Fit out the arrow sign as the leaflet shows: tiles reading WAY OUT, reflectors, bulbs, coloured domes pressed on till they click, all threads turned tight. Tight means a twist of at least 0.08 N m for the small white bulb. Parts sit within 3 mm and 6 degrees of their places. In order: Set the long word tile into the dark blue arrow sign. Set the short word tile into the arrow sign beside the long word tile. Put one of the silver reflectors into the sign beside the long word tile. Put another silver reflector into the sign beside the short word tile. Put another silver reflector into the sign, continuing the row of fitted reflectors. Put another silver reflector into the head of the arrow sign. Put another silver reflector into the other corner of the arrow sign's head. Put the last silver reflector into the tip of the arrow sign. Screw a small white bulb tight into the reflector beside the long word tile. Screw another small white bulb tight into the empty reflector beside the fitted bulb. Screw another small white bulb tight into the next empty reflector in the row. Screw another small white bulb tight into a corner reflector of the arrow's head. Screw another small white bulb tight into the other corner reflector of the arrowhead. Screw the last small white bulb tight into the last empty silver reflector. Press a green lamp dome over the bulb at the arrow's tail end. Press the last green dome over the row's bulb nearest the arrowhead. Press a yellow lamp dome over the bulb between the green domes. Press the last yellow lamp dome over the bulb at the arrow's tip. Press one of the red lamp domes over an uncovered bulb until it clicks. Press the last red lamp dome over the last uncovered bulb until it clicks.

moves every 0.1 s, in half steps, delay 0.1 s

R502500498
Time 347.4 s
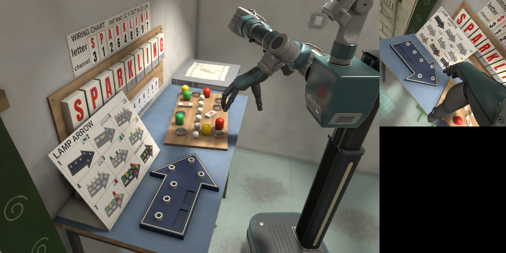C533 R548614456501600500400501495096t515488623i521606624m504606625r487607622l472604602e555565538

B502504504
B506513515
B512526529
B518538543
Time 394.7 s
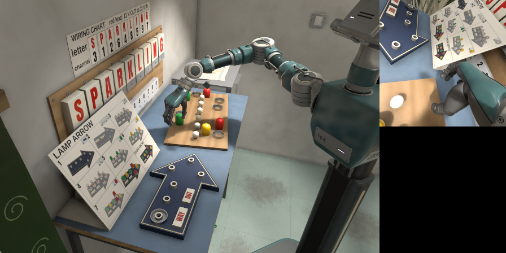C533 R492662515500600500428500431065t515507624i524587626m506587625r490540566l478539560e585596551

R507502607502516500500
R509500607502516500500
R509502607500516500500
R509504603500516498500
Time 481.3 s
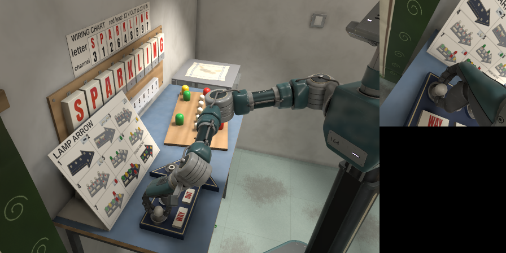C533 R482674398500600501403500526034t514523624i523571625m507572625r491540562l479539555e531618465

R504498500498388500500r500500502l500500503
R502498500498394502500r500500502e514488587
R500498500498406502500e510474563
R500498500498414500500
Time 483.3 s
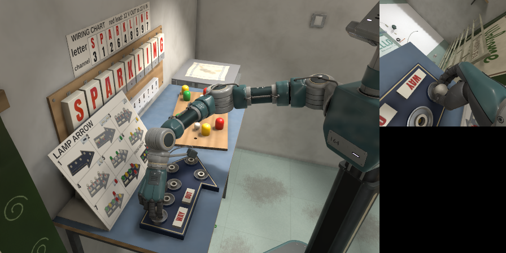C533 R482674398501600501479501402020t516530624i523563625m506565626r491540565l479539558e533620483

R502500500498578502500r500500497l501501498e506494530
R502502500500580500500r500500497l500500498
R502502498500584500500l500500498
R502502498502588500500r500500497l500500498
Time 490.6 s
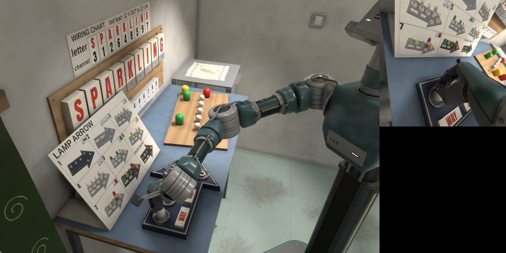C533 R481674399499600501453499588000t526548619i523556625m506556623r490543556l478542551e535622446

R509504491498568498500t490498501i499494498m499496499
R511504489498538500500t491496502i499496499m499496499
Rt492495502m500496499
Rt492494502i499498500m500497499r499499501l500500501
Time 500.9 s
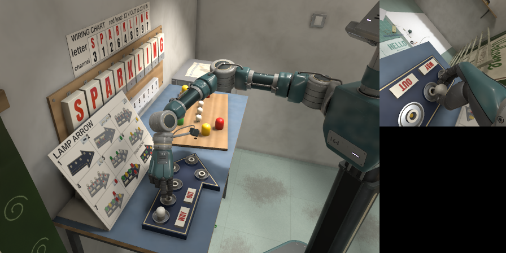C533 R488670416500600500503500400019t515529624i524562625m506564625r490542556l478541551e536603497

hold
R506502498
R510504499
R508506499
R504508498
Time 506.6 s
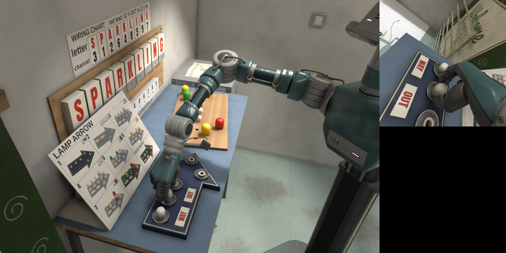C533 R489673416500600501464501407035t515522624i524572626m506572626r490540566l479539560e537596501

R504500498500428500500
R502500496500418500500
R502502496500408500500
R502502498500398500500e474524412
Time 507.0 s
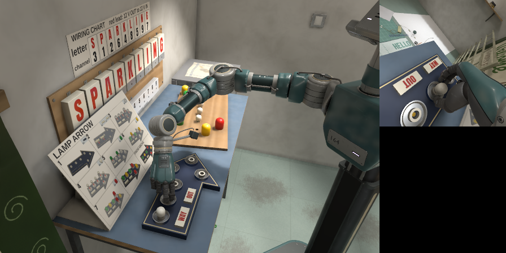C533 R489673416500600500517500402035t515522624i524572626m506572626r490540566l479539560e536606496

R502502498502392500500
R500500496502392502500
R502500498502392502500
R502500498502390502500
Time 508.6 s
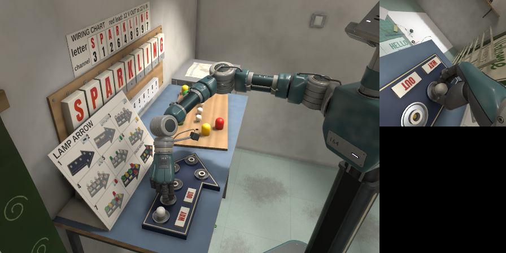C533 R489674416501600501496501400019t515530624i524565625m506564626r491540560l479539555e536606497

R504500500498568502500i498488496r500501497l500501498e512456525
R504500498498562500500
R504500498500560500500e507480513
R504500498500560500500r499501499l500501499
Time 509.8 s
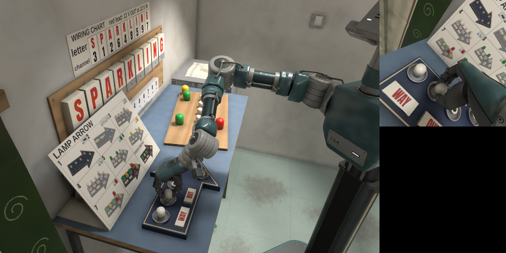C533 R489674415501600499401501512019t516530624i524564625m505564625r490542556l478542551e533598489

R500500496500614500500
R500500496500614500500e492522415
R500500496500616500500
R500500496500616500500e501530424
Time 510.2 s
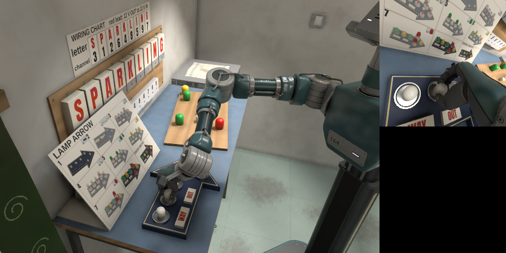C533 R489674415500600499442501581019t515530624i524564625m505563625r490542556l478542551e530601469

R500500498500610498500e505516430
R500500498500572498500
R500498496500530500500t501520494i498489497r500501500
hold
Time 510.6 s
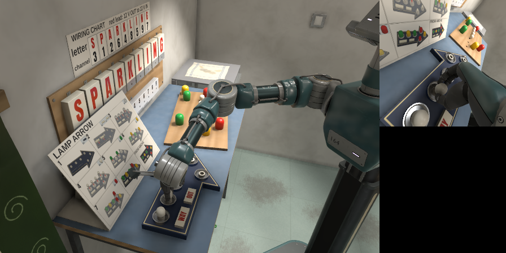C533 R488674415501600500501500600019t515530624i524564625m505563625r490542556l478542551e531605454

hold
R502500498500496500500t501516495i499491497m500492496
R502500498500492500500t500506499i500497499m500497499e497488512
Rt500499500i500501500m500501500e497490510
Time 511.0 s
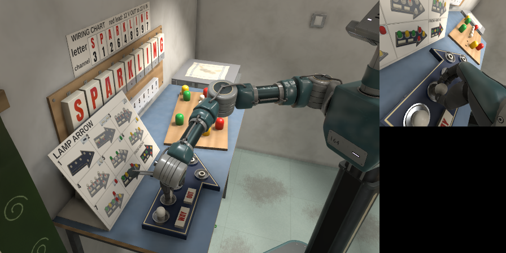C533 R488674415501600500501500600019t515530624i524564625m505564625r490543556l478542551e531605454

R502498498500490502500t500499500m500501500
R502500498500454502500t500498500i499502500m500501500
R502500498500416502500t500498500i500502500m500502500
R502500498502396500500t500495500i500505500m500505500r500499501l500500501e497470580
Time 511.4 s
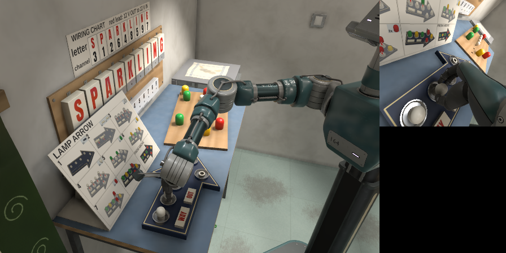C533 R488674415500600500477500597024t515527624i524567626m505566626r490543556l478542551e530603456

R502500498502392500500t500495500i500505500m501506499r500497503l500498504
R504500498502390500500r500498507l500499503e506472597
R504500500500390502500m501501500l501498505
R504500500500392502500r500500503l500500503e517484605
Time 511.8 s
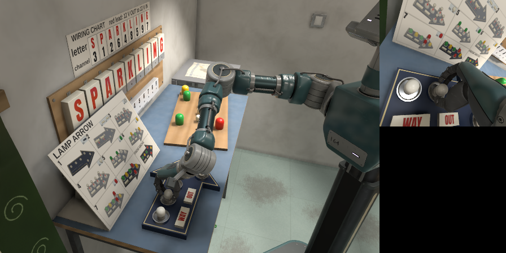C533 R488674415500600500415500552035t514523624i524572626m506572625r490540561l478541554e530597472

R504500502500392500500r500500502l500500503
R504500500500392500500r500500502l500500502e527494600
R502500502500394500500
R502500502500408502500r500500502e526496568
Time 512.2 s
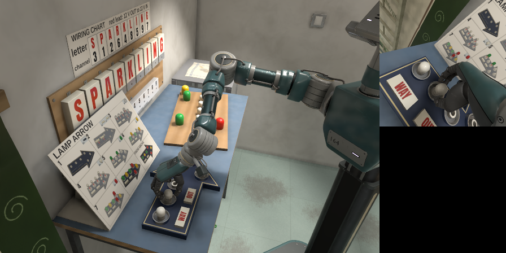C533 R489674415501600501403501476035t514522624i524572626m506572625r490540564l478540558e534594491

R500500502500424502500l501500501e519486543
R500500500500432500500
R498500500500438500500l500499501
R498502500498442500500l500499501
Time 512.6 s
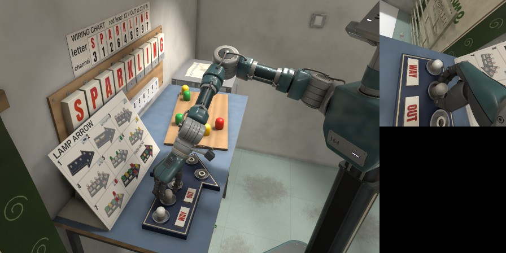C533 R490674415500600501431501428035t514522624i524572626m506572625r490540566l479540559e537591499

R498502500498444500500e506542524
R500500498500444500500e503566520
R502502500502436500500
R504500498500426500500
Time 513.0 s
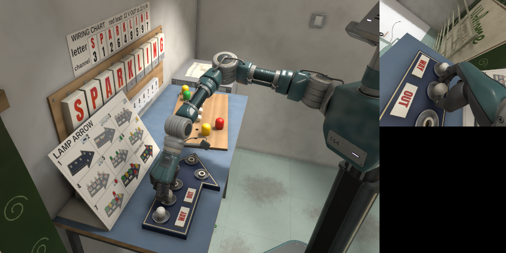C533 R489674416500600500466501406035t514522624i524572626m506572625r490540566l479539560e538598501

R504502498500418500500e493580478
R504502498500408500500
R502504500500398500500
R500498496500390502500
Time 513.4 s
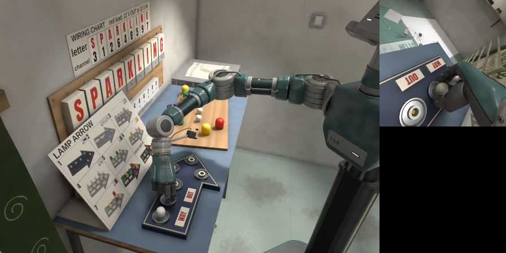C533 R489674416500600500527500404035t514522624i524572626m506572625r490540566l479539560e535611495

R502502496502388502500e476504378
R502500496502390500500
R500496496504402500500t501504500i500496500m500496500e495488367
R502498498504442502500t501509500i500490500m500491500
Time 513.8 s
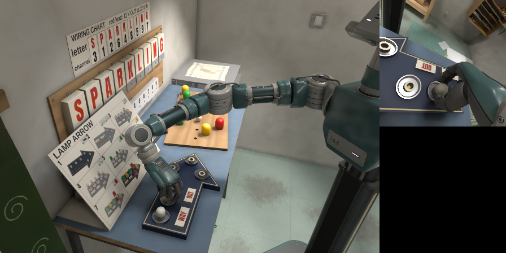C533 R488674416501600498587499451035t515522624i524572626m506571625r490540566l479539560e531613470

R502496502504494502500t500512500i500487500m500488500
R502500506502552500500t500504499i500499499m500499499l500500499
R502500502502594500500t502510497i499499498m500499498r500500498l500501498e508502625
R502500502502612500500t504518494i499495497m499495496r500500497l501500497
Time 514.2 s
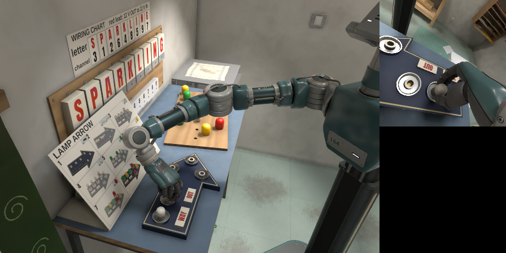C533 R488674416501600500583499444023t514528625i524565626m506565626r490540566l479539559e530613466

R504498500500616500500t504518494i499491497m499491496r500500497l501501497e525488638
R504498500498614500500t504518494i499489497m500488496r500500497
R504498498498610502500r500500497l500500498e531468600
R504498498498592502500i498489497r500500497l500500498e524448568
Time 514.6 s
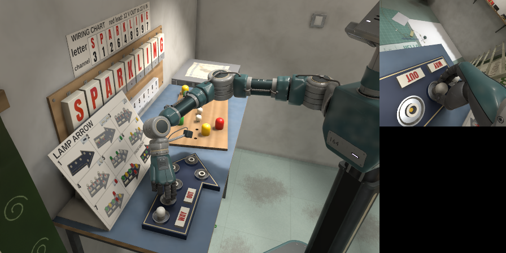C533 R488674416501600501516500401020t515531624i524565625m506566625r490540562l479540556e534611493

R504498498498576502500m499489496r500500497l500500498
R504498498500566500500
R504498500500564500500t502518494r500501497l500501498e507436509
R504498500500560502500
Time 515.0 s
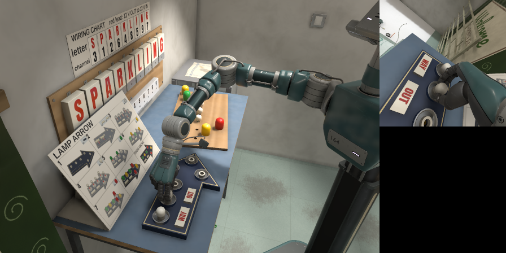C533 R489674416501600501462501407020t515531624i524565625m506565625r491540559l479540553e537601501

R504498498500556502500e504464500
R504498498500556500500r499501499l500501499
R504498498500560500500
R502498496500570500500
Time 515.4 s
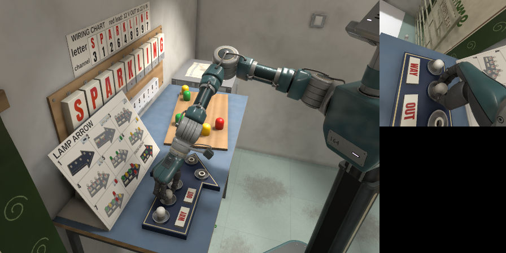C533 R489674416501600500428501431020t515531624i524565625m506565625r490542557l478541552e537592499

R502498496498578500500r500502499
R502498496498588500500e486506465
R502498496500602500500
R500498496500612500500e477502418
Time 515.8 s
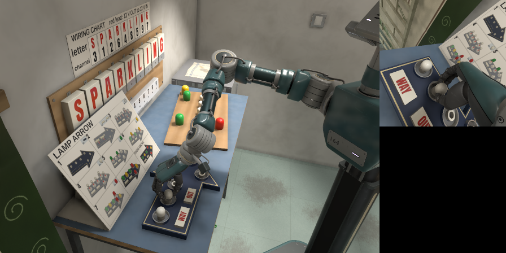C533 R489674415501600500401501483020t516530624i524565625m506564625r490543556l478542551e535593493

R500498496500616500500
R500498496500616500500
R500498496500614500500e490522413
R500498498500614500500
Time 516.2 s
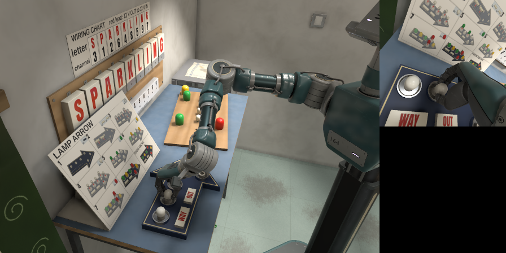C533 R489674415500600500421500561020t515530624i524564625m506564625r490543556l478542551e531596474

R500498498498616498500
R500498498498588498500t501510497i499495498m500495498e501522448
Rt501500500i500501500m500499500
Rt500499500m500501500
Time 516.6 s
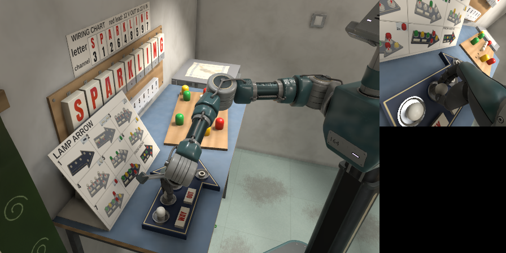C533 R488674415500600500478500598021t514529624i523565625m506565625r490543556l478542551e530601458

Rt501499500i500501500m500501500
R502500498500474500500t501498500i500502500m500502500
R502500498500430500500t501498500i500503500m500502500
R502500500500398500500t500495500i500505500m500505499r500498504l501498502
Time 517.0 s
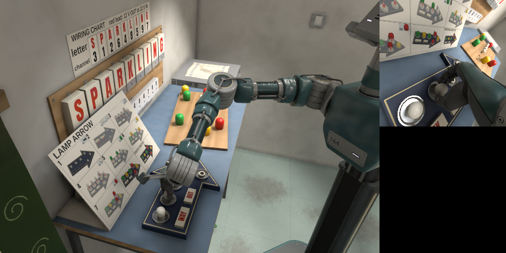C533 R488674415500600500466500594025t515527624i524567625m506567626r490543556l478542551e530600458

R504502500502386500500m500505499r500499503l500499503e504470596
R506502498502384502500m500503500r500498506l500498506
R506500498500386502500r500500504e517480611
R504500502500386500500r500500504l500500503
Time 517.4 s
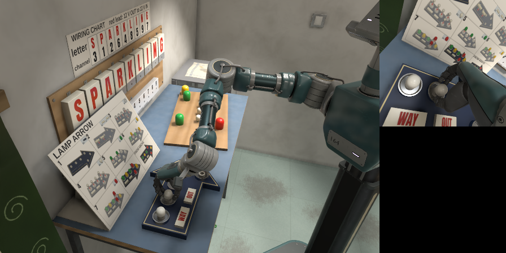C533 R489674415500600500408500539034t515523624i524571625m506572625r490541561l478540556e531595475

R502500502500386500500r500500502l501500502e527492604
R502502500500394500500r500500502
R502500500500408502500e525494570
R502500502500418500500r500499501l500500501e519488545
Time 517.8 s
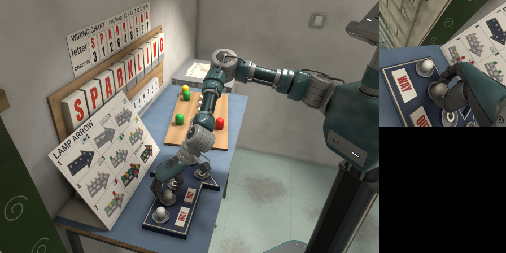C533 R489674415500600501408501462034t515522624i524571625m506572625r490541564l479539559e535593493

R500500502500428500500r500499501
R498500500498438500500r500499501
R498500500498446500500
R498500498498448500500e505532520
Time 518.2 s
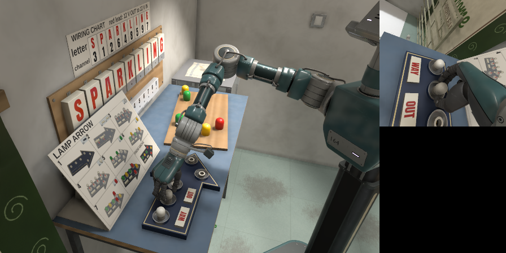C533 R489675416500600501438501422034t515522624i524571625m506572625r490540566l478539560e537590499

R502502498500444500500e504560524
R504504498500438500500e503580520
R502500498500434500500
R502500500500428500500e495570486
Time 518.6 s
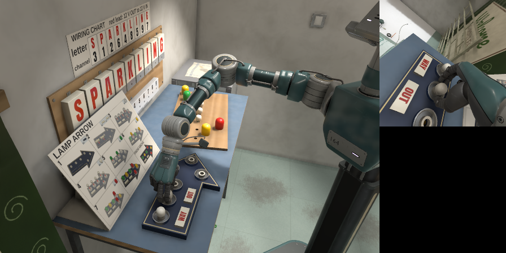C533 R489674416500600500475500403034t515522624i524571625m506572625r490540566l478539560e537600501

R502500498500416502500
R504504500500402500500
R502502496500392500500e472522404
R502500496502388502500
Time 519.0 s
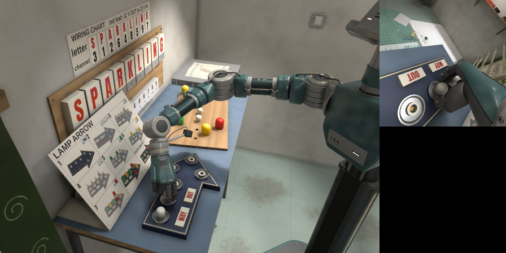C533 R489674416500600500537500407034t515522624i524571625m506572625r490540566l478539560e534611492

R500498496502386502500
R500498496502388502500
R502498496502422500500
R502496498504466500500
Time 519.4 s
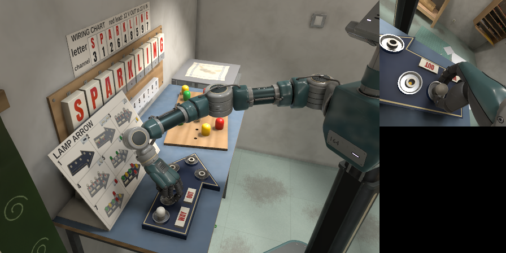C533 R488674415501600498592499461034t515522624i524571625m506572625r490540566l478539560e530613466

R502498504504492502500
hold
hold
R502500496502504502500t500501500i500499500m501499500
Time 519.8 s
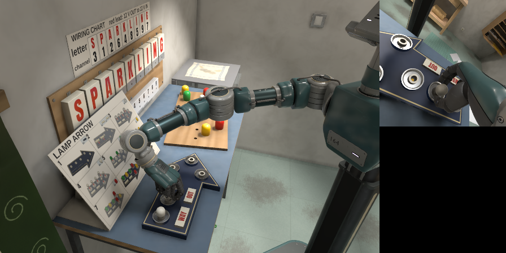C533 R488674416501600499595499468034t515522624i524571625m506572625r490540566l478539560e531613460

R502500498502516500500t500507500i500494500m501493500e501496522
R502502500500552500500t500511500i500489500m500488500
R504502502500590500500t500511500i500489500m500489500e504498625
R504500502498610500500t501507498i499498499m500498498l500500499
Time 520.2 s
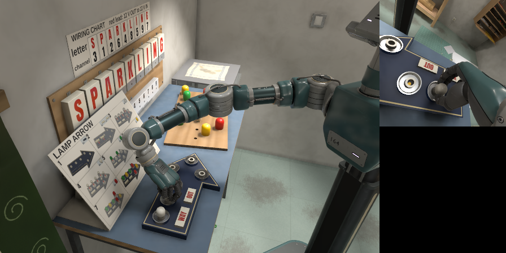C533 R488674415500600500584500446022t514528625i524565626m506565626r490540566l478539560e530612465

R504502502498616500500t503519493i498494497m499493495r500500497l500500497
R504502500498614500500t506529488i498488495m499487493l501500497e532490624
R504498498498610500500i498486495m499485493r500500497e533468604
R504498498498594500500t505528488i498484494m499483493r500500497l501501498
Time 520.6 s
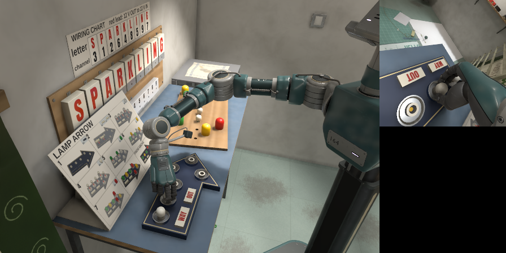C533 R489675416500600501518501402019t514531623i524565625m506566625r490540563l479539557e534611492

R504498498498576502500l501501498e517456547
R502498498498566502500i498484495r500500497l500500498
R502498498500562502500i497484495r500500497l500500498e507436511
R504498498500560500500
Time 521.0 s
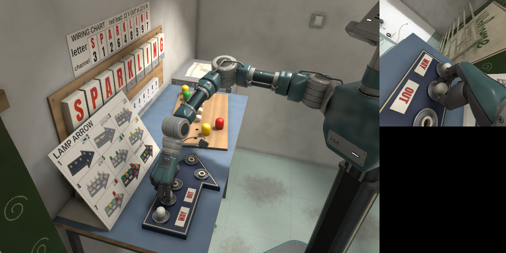C533 R489675416500600500463500407018t515531623i525565625m505564625r490540560l479540554e537601501

R504498498500558500500m501485494r500501498l500501498
R504498496498556500500
R504500496498558500500
R504500496500568500500r499501499l500501499
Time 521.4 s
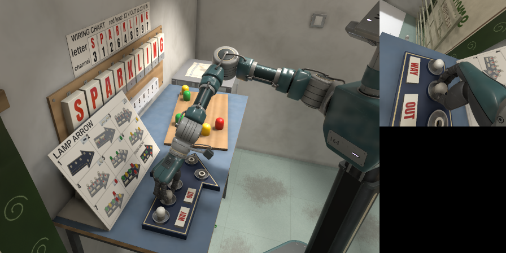C533 R489675416500600500429500430019t515531624i524565625m506564625r491541557l479541552e537592500

R502498494500578500500e490506475
R502498494500588500500
R500498494500602500500t503528488r500501499e480502441
R500500494498612500500
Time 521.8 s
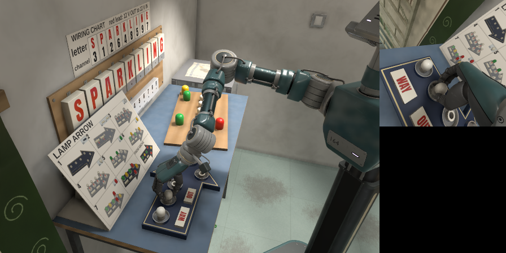C533 R489675416500600500402500481019t515531624i524565625m506564625r490542557l478542551e535593494

R500498494500616500500e480510414
R500498496500616498500
R498500496500616498500e490520413
R500500496500616498500
